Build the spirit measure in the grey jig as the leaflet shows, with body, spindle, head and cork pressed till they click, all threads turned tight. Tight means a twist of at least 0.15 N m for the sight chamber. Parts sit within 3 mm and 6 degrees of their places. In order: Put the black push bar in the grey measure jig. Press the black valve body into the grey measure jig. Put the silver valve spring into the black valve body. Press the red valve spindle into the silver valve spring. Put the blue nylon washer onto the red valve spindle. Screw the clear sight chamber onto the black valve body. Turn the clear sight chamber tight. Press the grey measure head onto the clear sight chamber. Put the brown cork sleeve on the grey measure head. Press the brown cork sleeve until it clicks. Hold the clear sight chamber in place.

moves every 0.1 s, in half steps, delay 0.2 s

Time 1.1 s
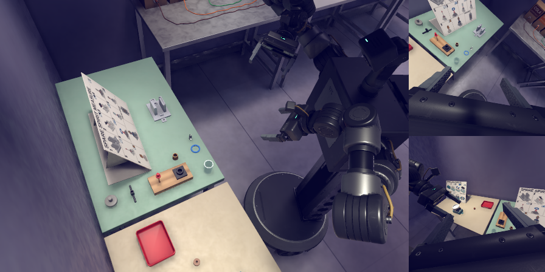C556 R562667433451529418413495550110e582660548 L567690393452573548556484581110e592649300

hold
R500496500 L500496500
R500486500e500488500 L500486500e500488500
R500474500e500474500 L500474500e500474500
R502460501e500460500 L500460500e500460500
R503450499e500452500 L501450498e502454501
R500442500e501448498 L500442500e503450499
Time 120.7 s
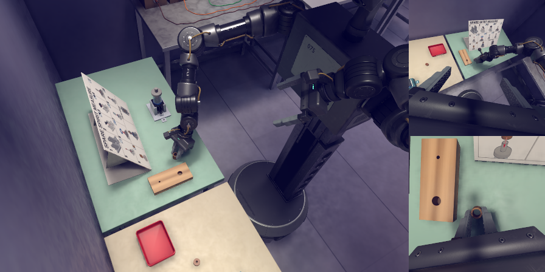C556 R484785416473593476432500573023e499681482 L558649378436573524518484597110e619608303

R485422545501510498500
R477436569501514498500
R470444587500518500500
R467452595500520500500
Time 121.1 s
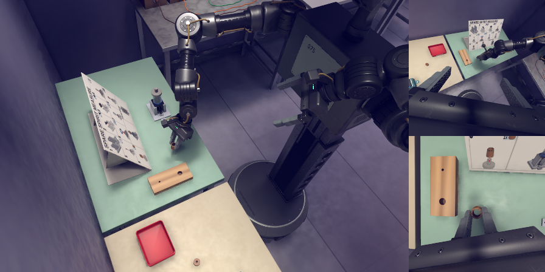C556 R482770422473593477435500576023e496670487 L558649377436573524518484597110e619608303

R465452599500522500500e502456585
R465452599501522498500
R467452595501520498500
R467452595500520500500
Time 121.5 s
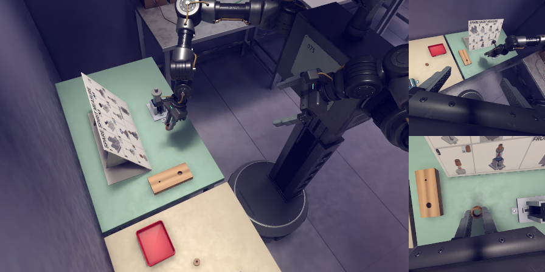C556 R475760441470593481447500585023e495662505 L558649378436573524518484597110e619608303

R466452597500522500500
R466452597500522500500
R466454597501522498500
R467456595501520498500e529470566
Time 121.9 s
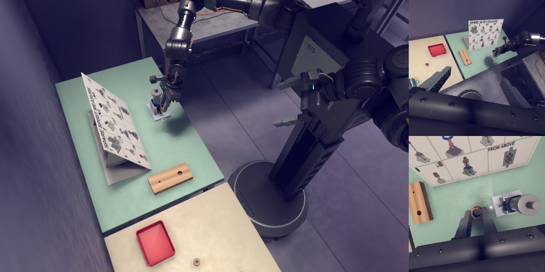C556 R468750460468593485460501591023e499655522 L558649378436573524518484597110e619608303

R466458593500520500500
R472470580502516501500
R479492562502514501500
R488510537500508500500
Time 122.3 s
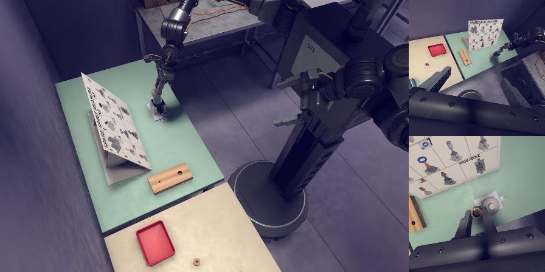C556 R461742479466594490473501596023e504650536 L558649378436573524518484597110e619608303

R494520517500504500500
R497518505
hold
hold
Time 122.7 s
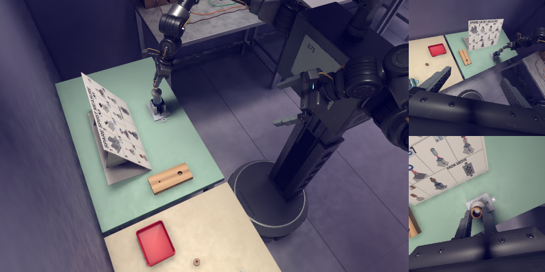C556 R459743486466594492477501597023e507651541 L558649378436573524518484597110e619608303

hold
hold
R500504500
R498510499
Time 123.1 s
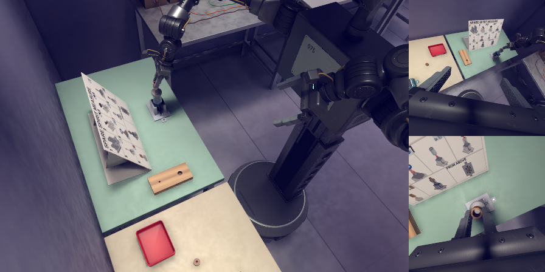C556 R459744486466594492477500597023e507651541 L558649378436573524518484597110e619608303

R499518497
R501524498
R502526501
R502526501
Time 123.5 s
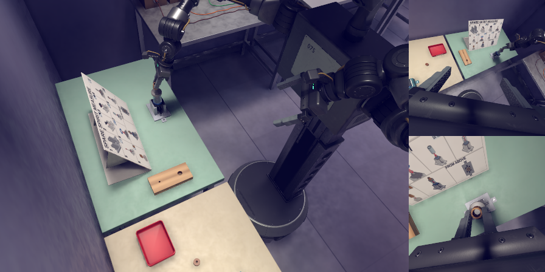C556 R459747486466594492478500597023e507652541 L558649378436573524518484597110e619608303

R500524500
R500520500
hold
hold
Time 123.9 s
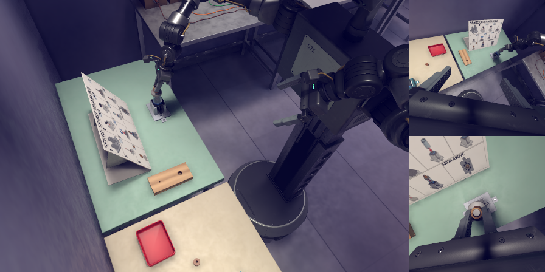C556 R459752486466594492477500597023e506655540 L558649378436573524518484597110e619608303

R500504500501500498500
hold
hold
R500502500500500500510
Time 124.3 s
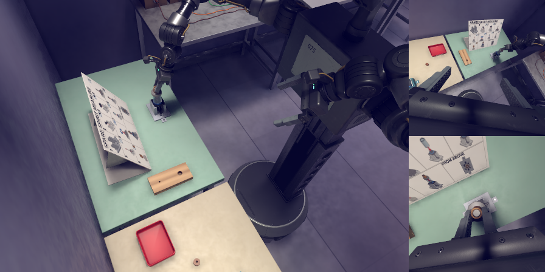C556 R459752486466594492478500597023e506655539 L559649378436573524518484597110e619608303

R500498500500500500509
R500486500
R500474500
R497468498
R492470497
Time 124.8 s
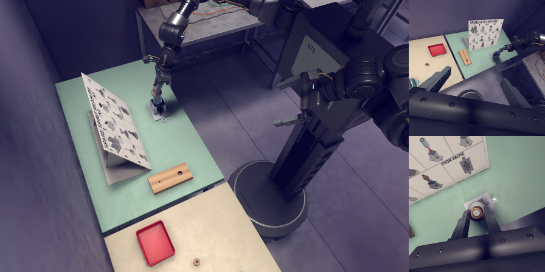C556 R459751486466594492478500597032e506655539 L558649378436573524518484597110e619608303

R492480497
hold
hold
R500500500500500500468
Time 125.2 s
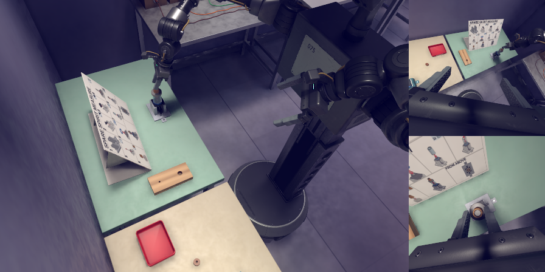C556 R458746485466594492478500597032e506653540 L559649378436573524518484597110e619608303

hold
hold
hold
hold
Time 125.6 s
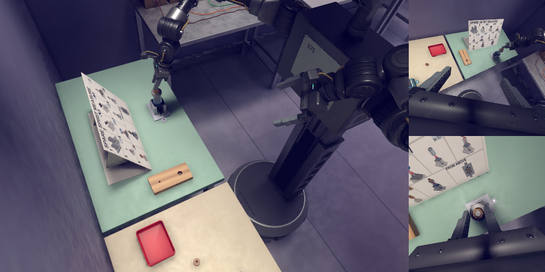C556 R457746485466594492478500597031e506653540 L558649378436573524518484597110e619608303

hold
R500502500
R500510500
R500518500
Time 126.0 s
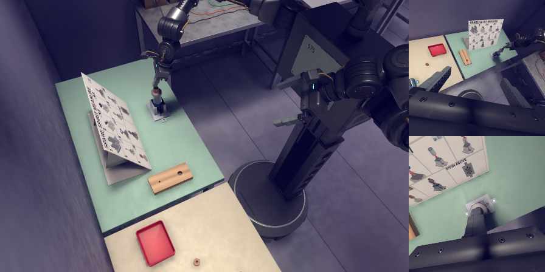C556 R458746485466594492478500597000e506652540 L558649378436573524518484597110e619608303

R500524500e495506492
R500526500
R500522500
R502528501
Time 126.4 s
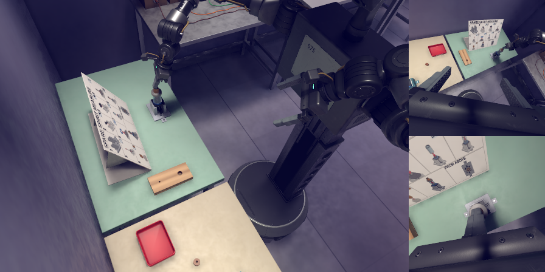C556 R457749485466594492478500597000e506654539 L558649378436573524518484597110e619608303

R499528502
hold
R499528502500500496500
hold
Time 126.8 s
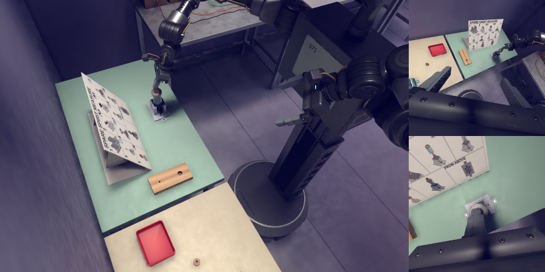C556 R458749485464593492478500597000e506654539 L560649378436573524519484597110e619608303

hold
R499520502
R502510501499500497540
R506498502499500502540
R515486503497500508540
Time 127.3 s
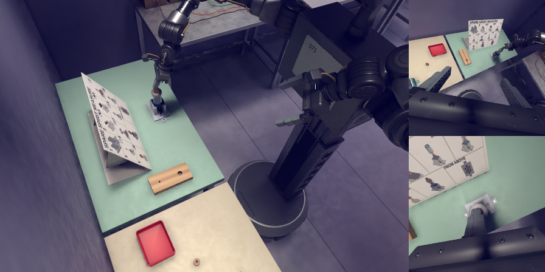C556 R458749485464593492478499598000e505654538 L559649378436573524518484597110e619608303

R533484507495500518540
R550488511493500529540
R550510511492498535527
R533532507490498537500
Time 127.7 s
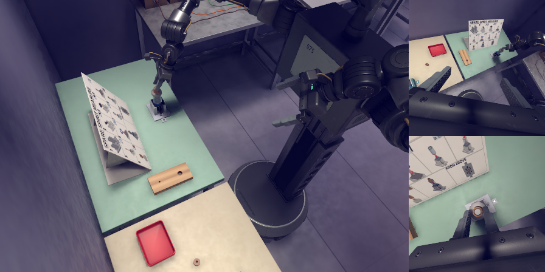C556 R460747486459591491478500597035e508654543 L558649378436573524518484597110e619608303

R512556503492500535500
R497566501492502531500
R479566499495500523500
R464556496
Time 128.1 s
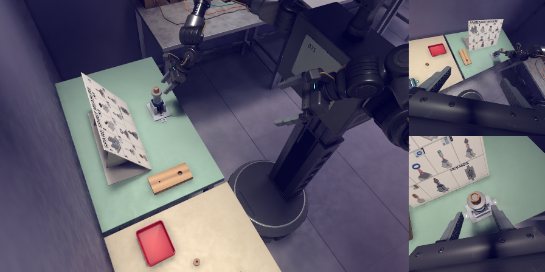C556 R467752487439578486477500597062e514662552 L559648378436573524518484597110e619608303

R459548490498498506500
R462540489
R471530493
R482518495
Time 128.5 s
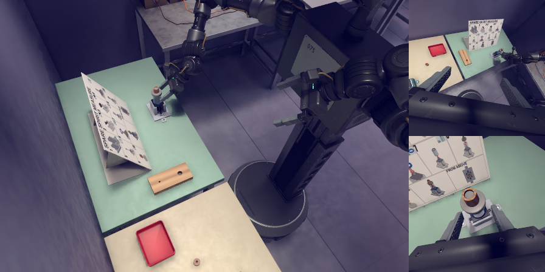C556 R462764486431571484478500597062e513671549 L558649378436573524518484597110e619608303

R491508499
hold
R500498500
R501500498500500500460
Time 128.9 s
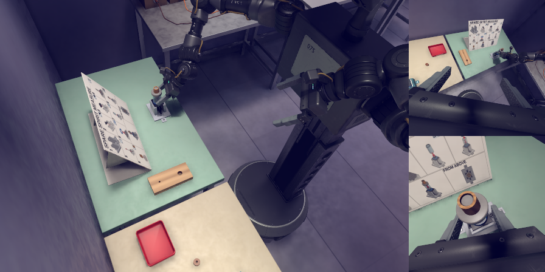C556 R458768485431571484477500597062e512673546 L558649378436573524518484597110e619608303

R500500500500500500460
R500500500500500500460
R500500500500500500460
R500500500500500500460
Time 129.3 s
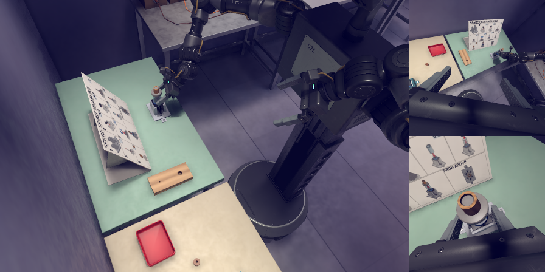C556 R458768485431571484477500597058e512673546 L558649378436573524518484597110e619608303

R500500500500500500490
R500500500500500500490
R500500500500500500490
hold
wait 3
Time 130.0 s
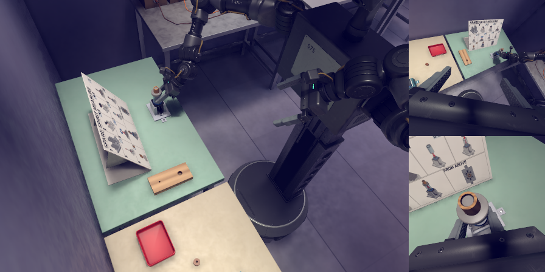C556 R458768485431571484477500597039e512673546 L558649378436573524518484597110e619608303

R500498500
R500496500
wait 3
R500498500
R500502500500502500522
hold
hold
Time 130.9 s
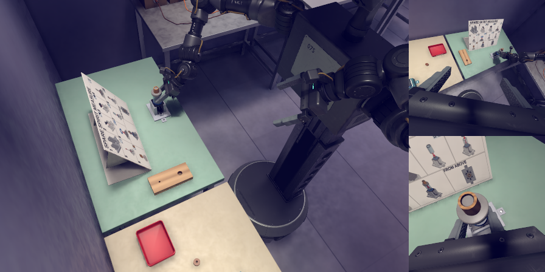C556 R458768485431571484477500597039e512673546 L558649378436573524518484597110e619608303

hold
R500502500500500500500
R502500501
hold
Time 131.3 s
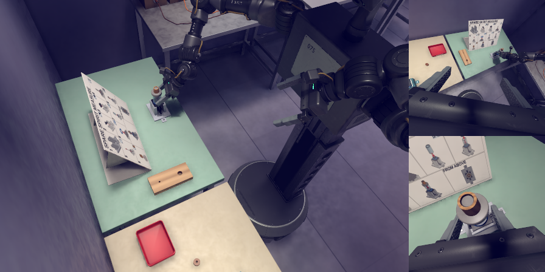C556 R457769485431571484478500598061e511674546 L558649378436573524518484597110e619608303

R508492503
R515484503
R526472505
R536462507
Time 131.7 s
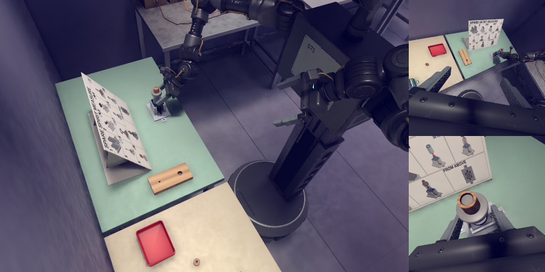C556 R458768486431571484478500597061e512673546 L558649378436573524518484597110e619608303

R541448510502500497500
R540438509501500491500
R528426504502500482500
R519416500505500474500
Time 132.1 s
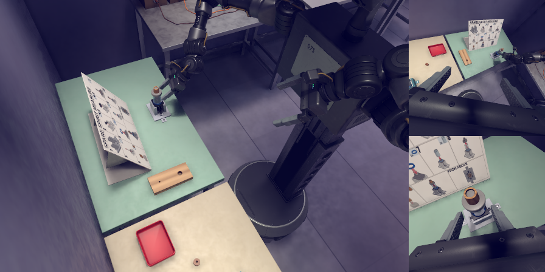C556 R465759487432572484478500597061e515670552 L558649378436573524518484597110e619608303

R509410501508500469500
R508412503509500468500
R505428503507502474500e483442479
R505450503505502482500e486460484
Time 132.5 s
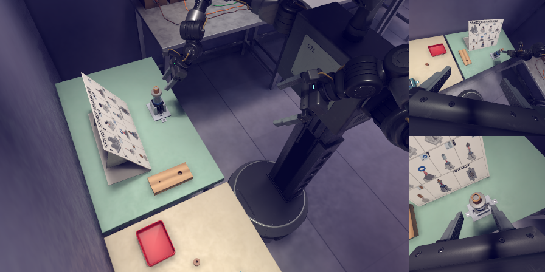C556 R469743488445582486477501597061e516660555 L558649378436573524518484597110e619608303

R502476504504502491500
hold
hold
hold
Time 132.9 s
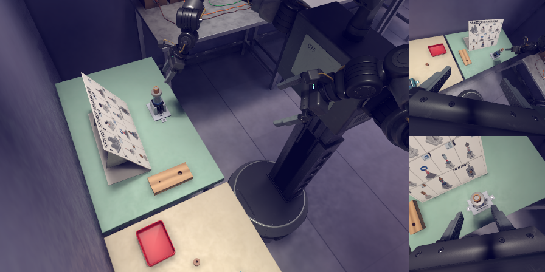C556 R470734488454588489478500597061e514652553 L558649378436573524518484597110e619607303

hold
hold
hold
hold
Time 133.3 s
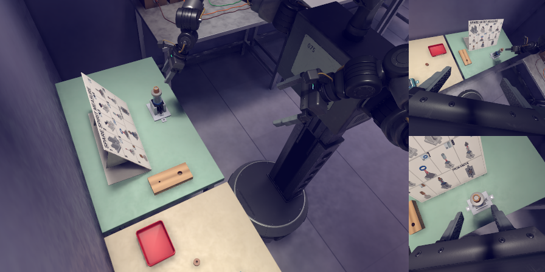C556 R470734488454588489478500597061e514651552 L558649378436573524518484597110e619607303

hold
hold
hold
hold
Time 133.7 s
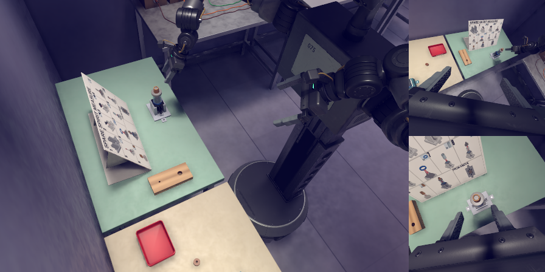C556 R470734488454588489478500597061e514651552 L558649378436573524518484597110e619607303

hold
hold
hold
hold
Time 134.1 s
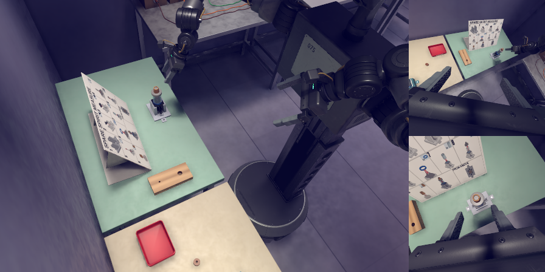C556 R470734488454588489478500597061e514651552 L558649378436573524518484597110e619607303

done
